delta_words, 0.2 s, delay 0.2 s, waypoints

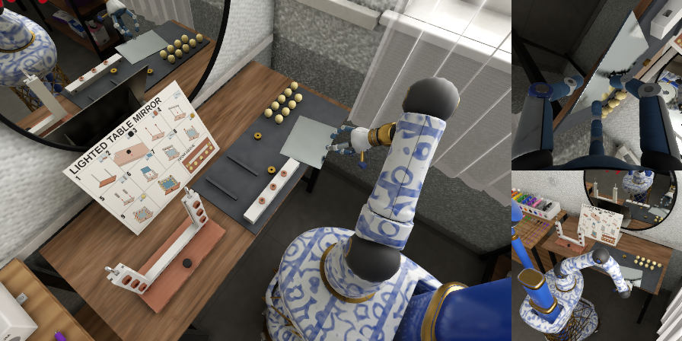R 294 866 623, -65 69 31, -62 -72 31, 46, tips 0 -32 147, 27 15 146, -27 15 146. Base. Camera 905, 0 86 51, 100 0 0

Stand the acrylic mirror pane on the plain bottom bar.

R left 8 down 8 away 2 tipaway 0 open 1t500499500i500500500m500500499 B500499499
